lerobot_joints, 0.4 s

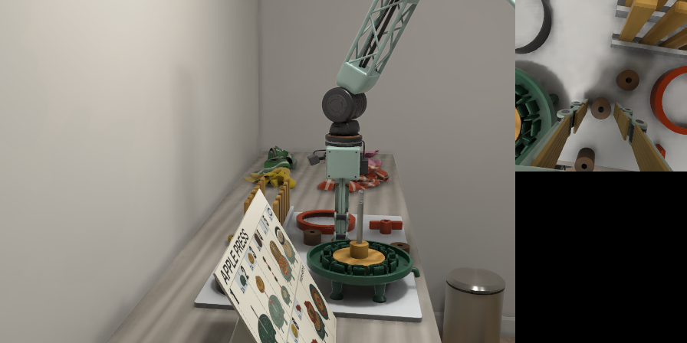R joints 24 39 114 1 27 -25, 665 -283 48, 0 0 -100, 0 -100 0, 66. Torso joints 157. Base. Camera 638 1205 558, 15 -96 -22, -99 -16 -1
{"j1.pos": 24.1, "j2.pos": 38.7, "j3.pos": 114.3, "j4.pos": 0.5, "j5.pos": 27.1, "j6.pos": -24.8, "grip.pos": 37, "t1.pos": 157.4, "forward.pos": 0.0, "left.pos": 0.0, "turn_left.pos": 0.0}

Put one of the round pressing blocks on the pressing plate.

{"j1.pos": 24.1, "j2.pos": 39.0, "j3.pos": 114.5, "j4.pos": 0.5, "j5.pos": 26.4, "j6.pos": -24.7, "grip.pos": 21, "t1.pos": 157.5, "forward.pos": 0.1, "left.pos": 0.1, "turn_left.pos": 0.0}
